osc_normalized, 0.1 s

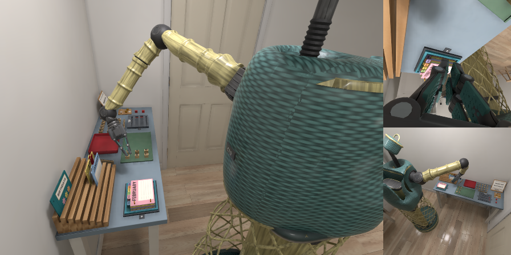R 539 -451 938, -40 55 -73, -91 -29 29, 8. Base. Camera 441 429 1596, -23 -84 -50, -97 21 8

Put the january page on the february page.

[0.054, -0.095, -0.017, 0.121, -0.028, -0.043, 0.84, 0.000, 0.000, 0.000]
